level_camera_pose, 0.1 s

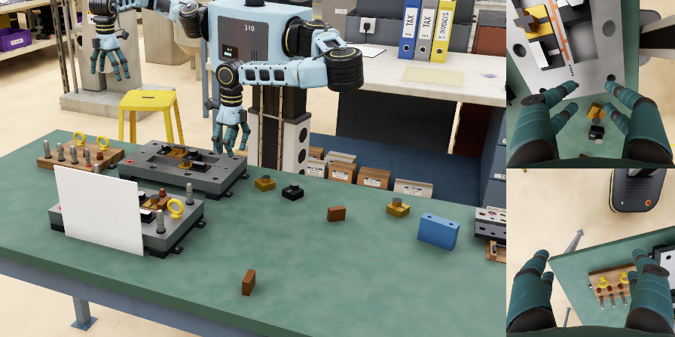R -478 500 1741, 0 100 0, 80 0 -59, 112, tips 19 -66 131, 19 66 131, -19 66 131, -19 -66 131. L -55 612 1378, -1 100 0, 56 0 83, 39, tips 19 27 131, 19 -28 131, -19 -27 131, -19 27 131. Base. Camera 717, 1 44 90, 100 -1 0
R381625685500600500580500441112t500500500i500500500m500500500r500500500 L486653595499600500556500583039t500500500i500500500m500500500r500500500 B500500500

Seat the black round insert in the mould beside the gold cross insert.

R380625685500600500580500441112 L505653583500600500555500584039
